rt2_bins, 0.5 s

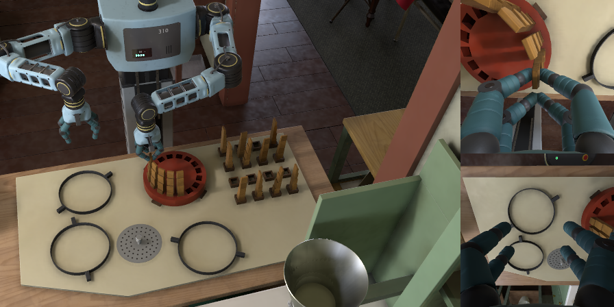R 393 -292 1139, 0 0 -100, 0 100 0, 65, tips 19 -40 131, 19 41 131, -19 41 131, -19 -40 131. L 431 -84 1030, 0 3 -100, 0 -100 -3, 1, tips 19 7 130, 19 -10 131, -19 -5 130, -19 4 130. Base. Camera 1637 -260 2455, -61 24 -76, 28 96 7

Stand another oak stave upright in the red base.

0 128 128 128 128 128 128 109 128 128 128 128 128 128 128 128 128 128 128 128 128 128 120 128 128 128 233 128 154 142 128 91 157 128 93 156 128 162 156 128 128 128
